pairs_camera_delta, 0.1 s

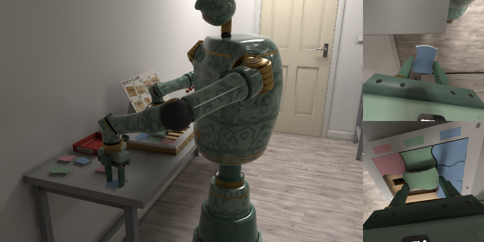R -113 49 1772, 2 94 34, -94 -9 32, 76. L -234 213 1233, 1 95 32, 81 18 -55, 49. Base. Camera 708, -1 -94 -33

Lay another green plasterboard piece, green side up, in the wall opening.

R: position x=+3 y=-2 z=+4 grip=-10 | L: position x=+0 y=+0 z=+0 grip=-10 | base forward=+0 left=+0 turn_left=+0.0
